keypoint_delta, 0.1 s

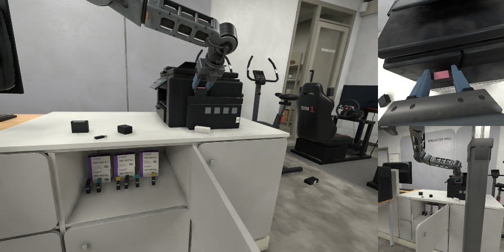R 52 0 732, -23 64 73, 95 1 30, 51. Camera 480, 1 24 97, 100 -5 0

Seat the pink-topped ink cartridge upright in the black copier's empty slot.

R500506501504499501494499498
